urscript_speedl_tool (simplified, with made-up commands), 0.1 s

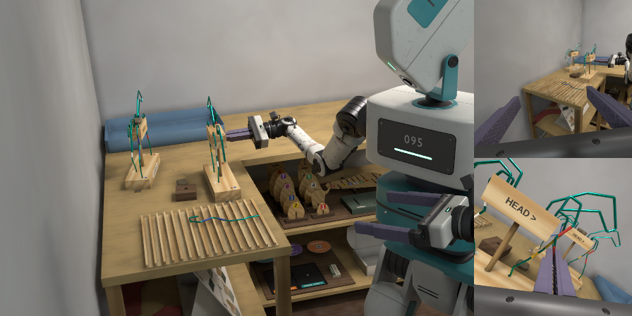R -109 671 1889, -98 2 -21, -19 -44 88, 3. L 254 551 1027, -74 15 65, 65 -8 76, 128. Base. Camera 1639, -3 37 93, 100 7 0

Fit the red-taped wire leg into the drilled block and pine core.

right: speedl(in_tool([-0.017, -0.008, 0.000, 0.00, 0.00, 0.00]), a=5)
right: rq_move(255)
left: speedl(in_tool([0.000, 0.000, 0.000, 0.00, 0.00, 0.00]), a=5)
left: rq_move(0)
set_base([0.000, 0.000, 0.00])
